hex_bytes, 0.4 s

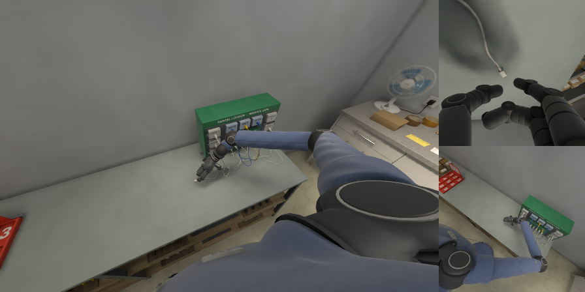R -146 850 512, -62 74 -25, -5 -36 -93, 0, tips 0 -28 170, 15 12 178, -15 -25 119. Base. Head -24 47. Camera 925, 0 73 68, 100 0 0

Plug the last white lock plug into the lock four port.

82C7A3867800800800FF9800800800800800800800800800800800800800800
